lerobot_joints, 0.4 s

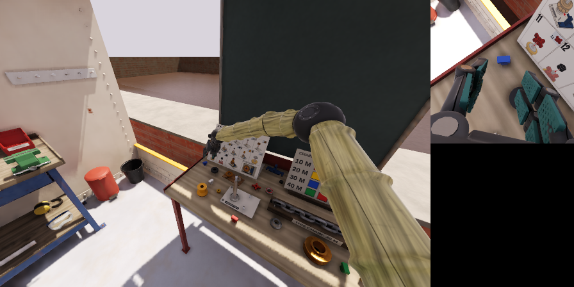R joints 112 -4 47 71 -60 -30 45, 907 266 970, 36 37 -86, 36 -90 -24, 52. Torso joints 674. Base. Camera 138 22 1545, 83 21 -52, 25 -97 0
{"j1.pos": 111.6, "j2.pos": -4.2, "j3.pos": 47.2, "j4.pos": 71.3, "j5.pos": -60.4, "j6.pos": -29.8, "j7.pos": 44.8, "grip.pos": 46, "t1.pos": 673.8, "forward.pos": 0.0, "left.pos": 0.0, "turn_left.pos": 0.0}

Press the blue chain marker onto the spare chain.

{"j1.pos": 101.2, "j2.pos": -10.8, "j3.pos": 52.3, "j4.pos": 52.6, "j5.pos": -63.2, "j6.pos": -40.0, "j7.pos": 18.7, "grip.pos": 46, "t1.pos": 674.0, "forward.pos": 0.0, "left.pos": 0.0, "turn_left.pos": 0.0}
